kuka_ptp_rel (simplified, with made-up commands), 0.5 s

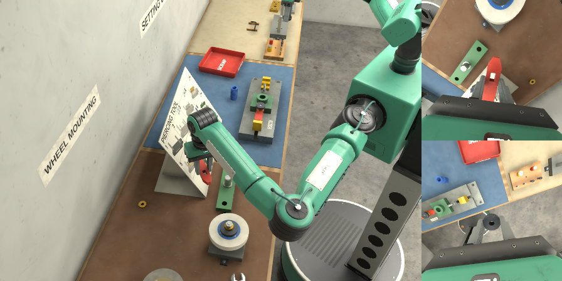R joints 108 37 -86 87 -76 106 -147, 621 -202 1198, 0 0 -100, 33 -94 0, 36. L joints 105 99 -94 111 -88 102 -15, 390 593 1051, 0 0 -100, 46 89 0, 30. Torso joints 639. Base. Camera -212 1231 2056, 47 -53 -71, -75 -67 0

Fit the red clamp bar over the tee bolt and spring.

R: PTP_REL {A1 0.02, A2 -0.03, A3 0.00, A4 0.03, A5 0.01, A6 0.01, A7 0.06}
R: GRIP(0.4)
L: PTP_REL {A1 -4.20, A2 -11.65, A3 2.12, A4 11.30, A5 3.59, A6 -3.74, A7 15.44}
L: GRIP(19.5)
